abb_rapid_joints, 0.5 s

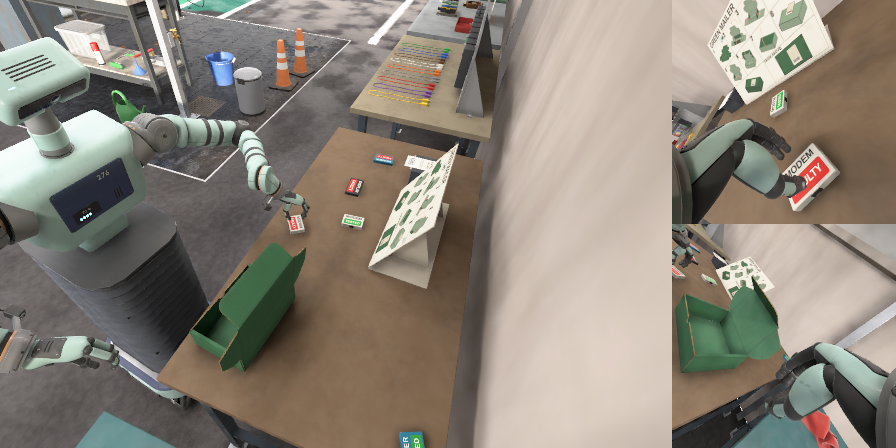R joints 112 108 -105 130 100 -28 18, 461 -270 1041, 23 17 -96, 79 55 28, 26, tips 12 20 105, 18 59 105, 3 58 105. L joints 20 67 -20 122 66 -113 122, 448 389 850, 0 0 -100, -72 -69 0, 34, tips 13 -16 105, 18 -63 105, 3 -63 106. Torso joints 219. Base. Camera 942 -302 1695, -31 62 -72, 88 48 4
T_ROB_R: MoveAbsJ [111.5,108.1,-105.1,129.5,99.9,-28.1,18.4], vmax, fine, tool0;
T_ROB_R: g_MoveTo 26.2;
T_ROB_R: Set_thumb [12.2,19.7,104.6];
T_ROB_R: Set_index [18.0,58.7,105.3];
T_ROB_R: Set_middle [3.4,58.3,105.4];
T_ROB_L: MoveAbsJ [20.2,67.4,-19.9,122.4,66.5,-112.5,121.6], vmax, fine, tool0;
T_ROB_L: g_MoveTo 34.5;
T_ROB_L: Set_thumb [12.6,-16.0,104.6];
T_ROB_L: Set_index [17.8,-63.0,105.1];
T_ROB_L: Set_middle [3.0,-63.2,105.7];
Set_torso [218.9];
Set_base [0.0,0.0,0.0];

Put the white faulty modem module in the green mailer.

T_ROB_R: g_MoveTo 26.4;
T_ROB_R: Set_thumb [12.4,19.7,104.7];
T_ROB_L: MoveAbsJ [18.4,64.2,-22.8,119.2,58.7,-107.2,119.2], vmax, fine, tool0;
T_ROB_L: g_MoveTo 72.2;
T_ROB_L: Set_thumb [12.6,3.3,104.7];
T_ROB_L: Set_index [17.9,-81.4,105.2];
T_ROB_L: Set_middle [3.0,-81.6,105.7];
Set_base [-0.1,0.1,0.0];
